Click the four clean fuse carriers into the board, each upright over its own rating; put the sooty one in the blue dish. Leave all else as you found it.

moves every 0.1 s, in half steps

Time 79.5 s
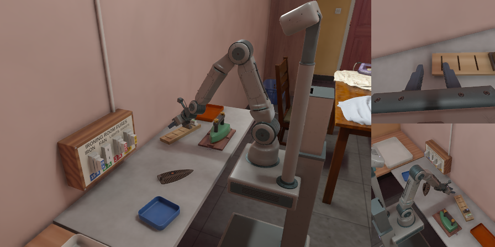C525 R480670604443568545562500578038e560559555

R560524615481506475500e517506553
R562526616480506477500e510512555
R562526616481504479500
R561526613482504478500
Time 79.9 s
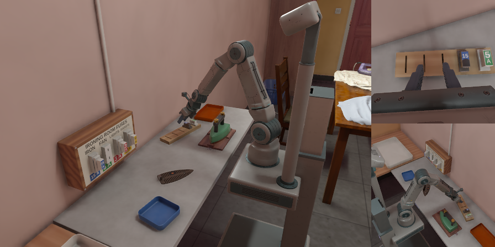C525 R493676629457583536565500576038e562561567

R563526612482504478500
R563528608481504479500
R559526598485504483500
R549520578488502486500
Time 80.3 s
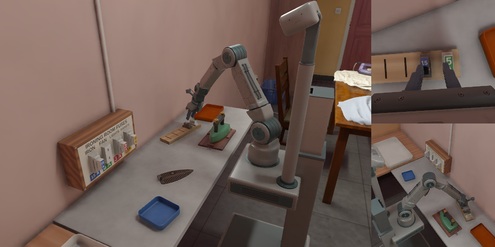C525 R506682652471592526567500574038e558568578

R534514553491502489500
R518508529
R508504513499500497500
hold
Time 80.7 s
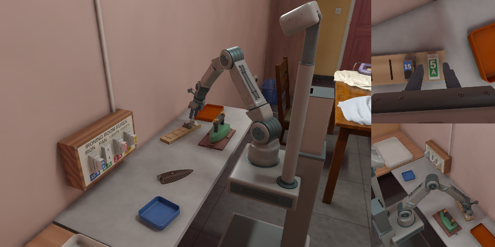C525 R510683658475594523567500574038e556572584

hold
hold
hold
R498504499
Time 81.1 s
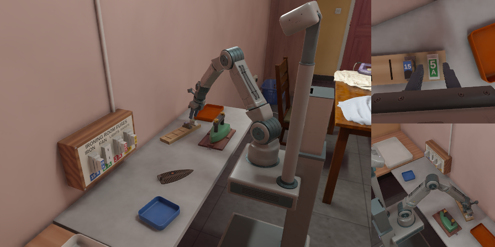C525 R510683657475594523567500574038e556572584

R498512499
R498526499e499510516
R500536500e498514520
R503534499e497514518
